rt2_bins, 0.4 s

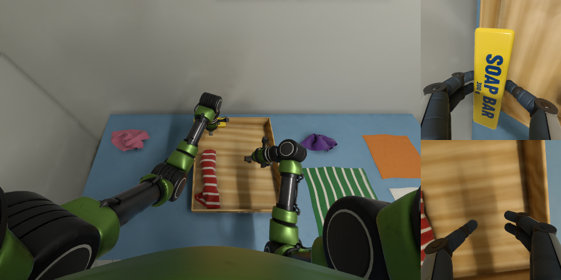R 421 -218 110, 21 -1 -98, -8 -100 0, 45, tips 0 -31 145, 12 31 147, -12 31 146. L 640 -1 113, 54 1 -84, -84 -3 -54, 46, tips 0 31 145, 12 -33 146, -12 -33 146. Base. Head 0 60. Camera 100 -1 880, 49 0 -87, 0 -100 0

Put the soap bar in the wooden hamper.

0 128 128 128 128 128 128 164 128 128 128 128 128 128 128 128 128 127 122 122 128 134 126 191 128 128 128 128 128 128 128 128 128 128 128 128 128 128
